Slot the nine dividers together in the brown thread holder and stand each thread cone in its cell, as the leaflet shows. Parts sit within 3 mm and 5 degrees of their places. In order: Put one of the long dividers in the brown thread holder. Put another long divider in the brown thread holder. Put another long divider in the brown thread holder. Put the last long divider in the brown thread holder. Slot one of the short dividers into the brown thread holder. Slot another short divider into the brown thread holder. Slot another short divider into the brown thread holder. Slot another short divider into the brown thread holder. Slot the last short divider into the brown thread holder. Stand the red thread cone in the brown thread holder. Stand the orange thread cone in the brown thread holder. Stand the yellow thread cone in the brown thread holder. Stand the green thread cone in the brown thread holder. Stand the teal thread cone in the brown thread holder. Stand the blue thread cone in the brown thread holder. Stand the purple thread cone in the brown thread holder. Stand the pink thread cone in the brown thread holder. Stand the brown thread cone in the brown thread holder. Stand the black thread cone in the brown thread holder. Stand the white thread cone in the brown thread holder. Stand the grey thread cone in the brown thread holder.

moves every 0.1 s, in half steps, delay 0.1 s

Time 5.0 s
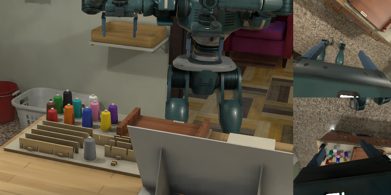C522 R480624725500600499600500501110e447602783 L563635703500600500400500499110e637585718

hold
R500494500e500494500 L500494500
R500482500e500482500 L500482500e500482500
R500466500e500468498 L500464500e500466500
R500454500e501462496 L500452500e500456500
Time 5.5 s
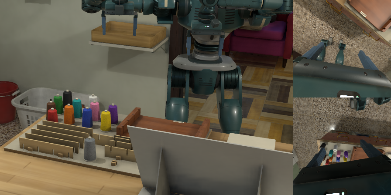C522 R480620725500600499600500501110e447598783 L563631703500600500400500499110e637581718

R500448500e500456498 L500448500e500452502
R500450500e500454500 L500452500e500454502
R500454500e500456502 L500456500e500458500
R500468500e500462502 L500468500e500464500
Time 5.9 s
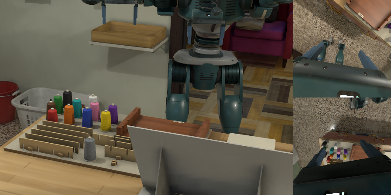C522 R480609725500600499600500501110e447589783 L563620703499600500400499499110e637571718

R500486500e499472506 L500484500e500476498
hold
hold
hold
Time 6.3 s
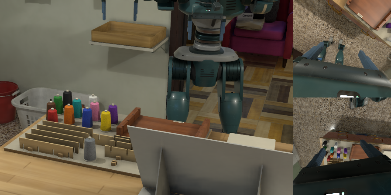C522 R480607725500600500600500501110e447585784 L563618703500600500400500499110e637568718

hold
hold
B500499502
B499496506
B497492512
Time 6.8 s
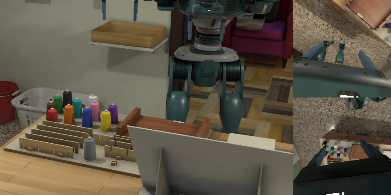C522 R480607724500600499600500502110e446585783 L564618703499600500400499498110e638568719

B496488517
B496485522
B495482527
B494480532
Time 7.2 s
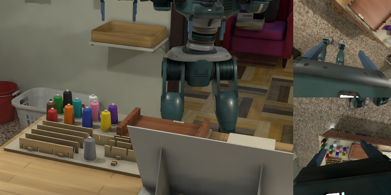C522 R479607720500600499600500509110e442585776 L564618703499600500400499491110e637568724

B493477537
B492473541
B492470545
B491469548
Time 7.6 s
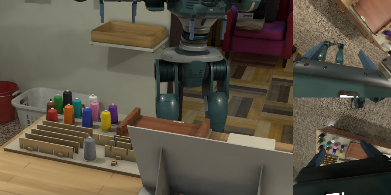C522 R479607711500600499598500521110e435585761 L565618705499600500402499479110e635568734

B491467550
B491465553
B490463556
B490462558
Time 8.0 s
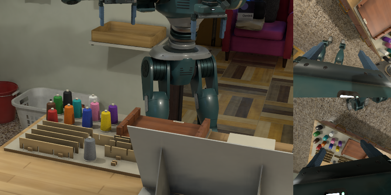C522 R480607700500600499594500534110e430585747 L566618707499600500406499466110e631568744

B490462559
B490461560
B489461560
B489461559
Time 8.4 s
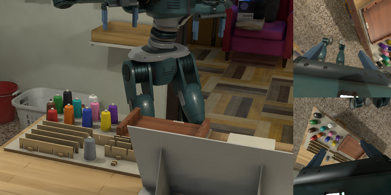C522 R484607686500600499585500553110e425585719 L567618709499600500415499447110e622568761

B489461559
B490462558
B490462557
B491464555
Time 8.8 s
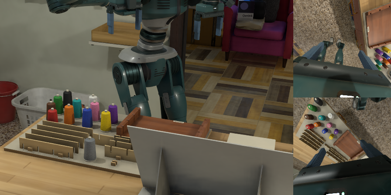C522 R489607674500600499574500567110e426585696 L567618712499600500426499433110e612568772

B491466552
B491468549
B491470546
B492472542
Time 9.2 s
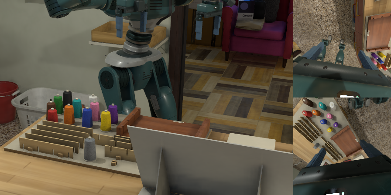C522 R496607665500600499563500577110e430585677 L566618714500600500437499423110e602568781

B493475538
B494478533
B495481529
B495485524
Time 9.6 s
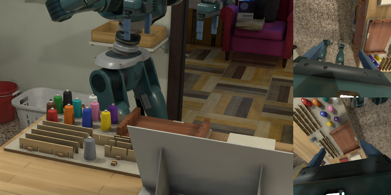C522 R501607659500600499555500583110e434585664 L566618715500600500445499416110e595568785

B496488519
B497491514
B498494509
hold
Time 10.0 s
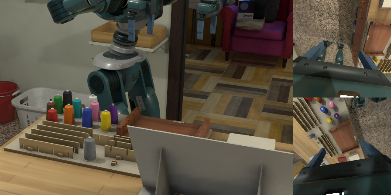C522 R503607657500600499551500586110e436585659 L566618716500600500449500414110e592568787

hold
hold
hold
hold
R497506495500508500460
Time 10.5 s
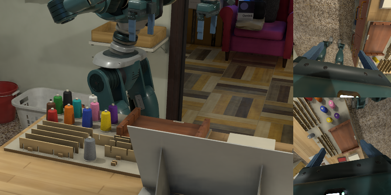C522 R503607657500600499551500586110e436585659 L566618716500600500449500414110e591568787

R493514491500518500460
R490522486500528500460
R489528482500536500460
R487530480500538500460
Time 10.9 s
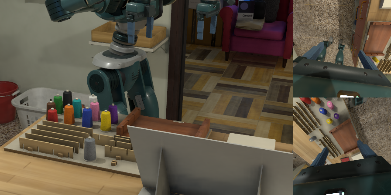C522 R502610654500600499564500577084e431583661 L566618716500600500449499414110e591568787

R485530481500538500460
R485530481500538500460
R487528482500538500467
R487530480500540500500
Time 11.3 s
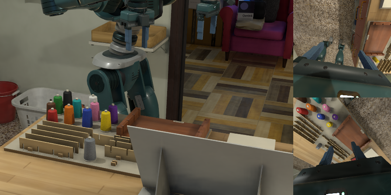C522 R499617650500600500583500555048e427579665 L566618716500600500449499414110e591568787

R487530480498540500500
R487530482500538500500
R485530481500538500500
R485530479500538500500
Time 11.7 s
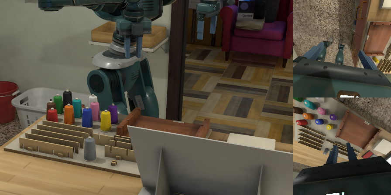C522 R496624646500600500596500528028e424576667 L566618716500600500449499414110e591568787

R487528480500538500500
R487528480500538500500
R487530482498538500500
R487530482498538500500
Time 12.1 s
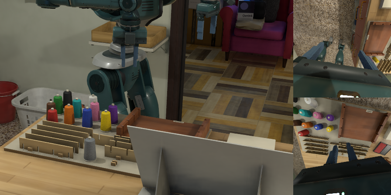C522 R493630641500600500600500499028e422574668 L566618716500600500449499414110e591568787

R487530482500538500500
R487530482500538500500
R487530482500538500500
R487530482500538500500
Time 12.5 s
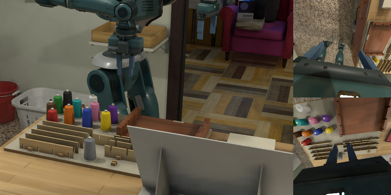C522 R490637637500600499596500470028e422573669 L566618716500600500449499414110e591568787

R487532482500538500500e498506500
R487530480500538500500
R487530482500538500500
R487532482500538500500
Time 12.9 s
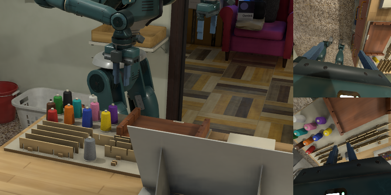C522 R487644633500600500583500444028e422574668 L566618716500600500449499414110e591568787

R487532482498540500500
R489530482498540500500
R489530482500538500500
R489532484500538500500
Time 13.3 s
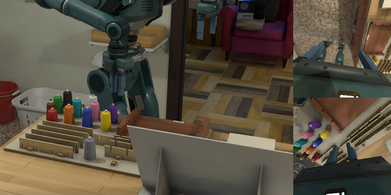C522 R484651629500600499563499422028e423575668 L566618716500600500449499414110e591568787

R489532484500538500500
R487530482500538500500
R487532482500538500500
R489534484500538500500
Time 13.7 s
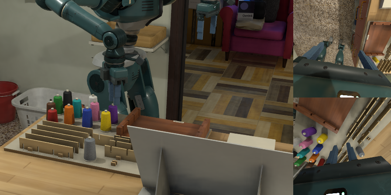C522 R481658625500600500537500407028e425576666 L566618716500600500449499414110e591568787

R491532484500538500500
R491532484500538500500
R489534484500538500500
R490534486498538500500
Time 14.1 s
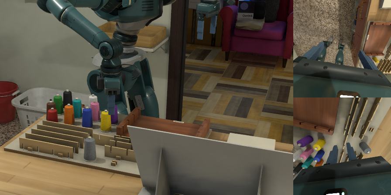C522 R479665622500600500509500400028e427578665 L566618716500600500449499414110e591568787

R490534488498538500500
R492534488500538500500
R494534489500536500500
R495526493500528500500
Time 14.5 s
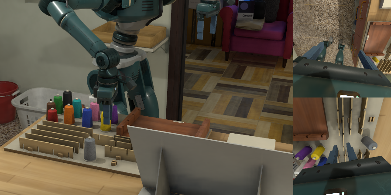C522 R477673619500600500480500402028e429581663 L566618716500600500449499414110e591568787

R498518498500518500500
R500508500500510500500
R500502500
hold
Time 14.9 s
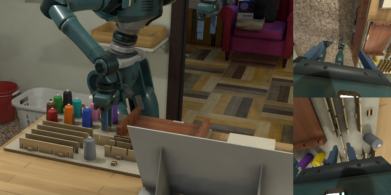C522 R476676619500600500468500405028e429582663 L566618716500600500449499414110e591568787

hold
R500512500500498500486
R500526498
R498544498500500502500
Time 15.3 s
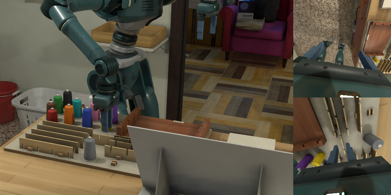C522 R476679618500600500469500405016e430584662 L566618716500600500449499414110e591568787

R500552500
R500544500
R500528500
R500514502
